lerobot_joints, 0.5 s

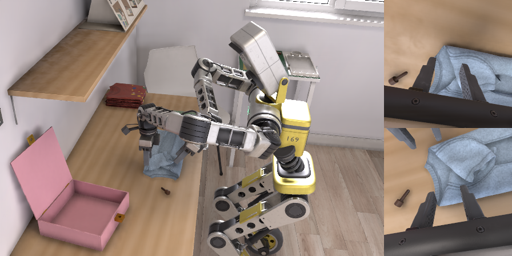R joints 110 -15 -101 98 -105 83 -63, 362 149 81, 56 3 -83, 0 -100 -3, 40. L joints 118 33 -124 93 113 -73 52, 479 174 71, 0 0 -100, 5 -100 0, 40. Torso joints 232. Base. Camera 175 1403 1002, 9 -85 -53, -99 -15 6
{"right_j1.pos": 110.3, "right_j2.pos": -15.5, "right_j3.pos": -101.3, "right_j4.pos": 98.2, "right_j5.pos": -105.1, "right_j6.pos": 83.0, "right_j7.pos": -63.3, "right_grip.pos": 37, "left_j1.pos": 118.1, "left_j2.pos": 33.2, "left_j3.pos": -123.9, "left_j4.pos": 93.1, "left_j5.pos": 113.0, "left_j6.pos": -72.7, "left_j7.pos": 52.3, "left_grip.pos": 37, "t1.pos": 232.3, "forward.pos": 0.0, "left.pos": 0.0, "turn_left.pos": 0.0}

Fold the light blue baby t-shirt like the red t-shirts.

{"right_j1.pos": 107.5, "right_j2.pos": -21.8, "right_j3.pos": -104.1, "right_j4.pos": 89.9, "right_j5.pos": -106.6, "right_j6.pos": 80.7, "right_j7.pos": -67.8, "right_grip.pos": 37, "left_j1.pos": 116.1, "left_j2.pos": 33.1, "left_j3.pos": -124.4, "left_j4.pos": 93.1, "left_j5.pos": 111.5, "left_j6.pos": -71.0, "left_j7.pos": 53.2, "left_grip.pos": 37, "t1.pos": 232.3, "forward.pos": -0.1, "left.pos": 0.0, "turn_left.pos": 0.0}
